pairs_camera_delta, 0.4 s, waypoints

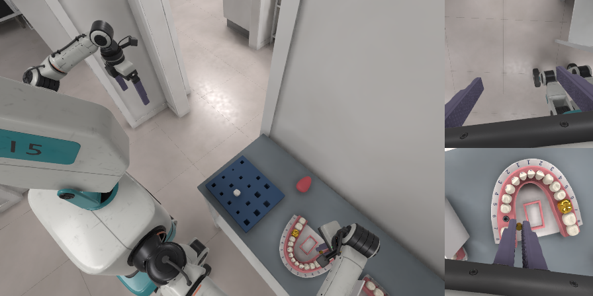R 336 351 739, 4 51 86, -32 -81 50, 11. L -362 -223 905, 6 51 86, 78 51 -36, 128. Base. Camera 1786, -5 -51 -86

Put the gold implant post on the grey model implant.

R: position x=+18 y=+23 z=+0 rotation rx=-0.8 ry=-4.2 rz=-7.9 grip=-2 | L: position x=+0 y=+0 z=+0 | base forward=+0 left=+0 turn_left=+0.0
